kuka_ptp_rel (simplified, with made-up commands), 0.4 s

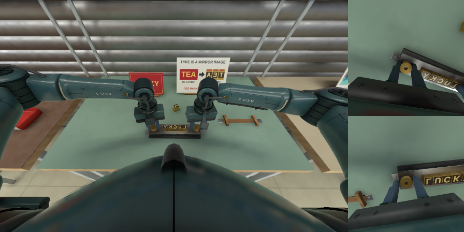R joints 75 35 -88 110 -104 87 68, 402 -104 45, 0 2 -100, -12 99 2, 37. L joints 87 32 -103 108 -97 77 -93, 404 94 43, -1 -1 -100, 17 -99 1, 27. Torso joints 364. Base. Head 0 51. Camera 106 0 486, 63 0 -77, 0 -100 0

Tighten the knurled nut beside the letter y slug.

R: PTP_REL {A1 2.16, A2 -0.11, A3 -2.73, A4 -0.08, A5 1.17, A6 -1.80, A7 -46.66}
L: PTP_REL {A1 1.74, A2 -0.61, A3 -2.31, A4 -0.18, A5 0.92, A6 -1.60, A7 -46.74}
L: GRIP(19.9)
SET_torso({t1 1.1})
